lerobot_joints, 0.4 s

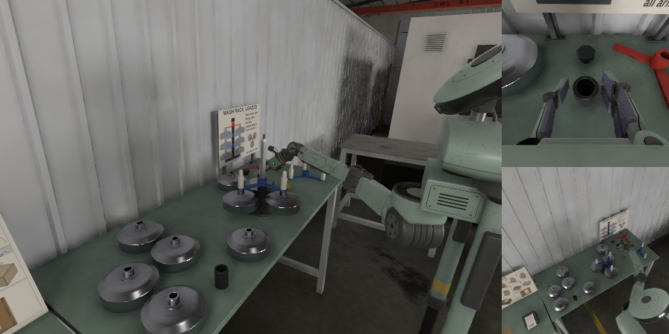R joints 61 86 -74 45 -85 49 -25, 950 -444 47, 79 0 -62, 1 -100 0, 56. Torso joints 601. Base. Camera 266 798 568, 49 -81 -33, -85 -52 2
{"j1.pos": 61.4, "j2.pos": 86.3, "j3.pos": -74.4, "j4.pos": 44.5, "j5.pos": -84.5, "j6.pos": 49.4, "j7.pos": -24.6, "grip.pos": 47, "t1.pos": 601.2, "forward.pos": 0.0, "left.pos": 0.0, "turn_left.pos": 0.0}

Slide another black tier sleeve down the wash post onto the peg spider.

{"j1.pos": 61.5, "j2.pos": 85.1, "j3.pos": -74.8, "j4.pos": 44.9, "j5.pos": -84.8, "j6.pos": 48.2, "j7.pos": -24.9, "grip.pos": 47, "t1.pos": 601.2, "forward.pos": 0.0, "left.pos": 0.2, "turn_left.pos": 0.0}
